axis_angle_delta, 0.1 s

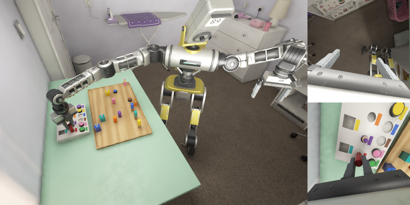R 489 -594 72, 0 0 -100, -90 44 0, 20. L 282 372 297, 0 0 -100, 0 -100 0, 110. Base. Camera 974 -52 781, -73 -13 -67, -19 98 3

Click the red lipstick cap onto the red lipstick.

right position: 0.0 0.0 -1.6; gripper: 0.0
left position: 0.0 0.0 0.0
base: 0.0 0.0 0.0
